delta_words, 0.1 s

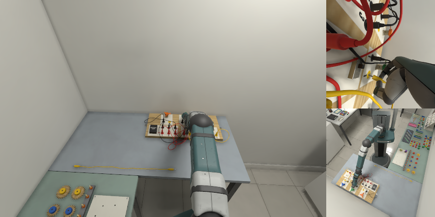R 216 822 873, 57 66 49, -62 -4 78, 0, tips 17 35 106, 19 57 108, 7 45 63. Base. Camera 873, 0 63 77, 100 0 0

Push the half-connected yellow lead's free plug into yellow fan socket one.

R left 3 down 2 near 3 tipaway 0 close 1t501508496i501492497m500500500 B500500500
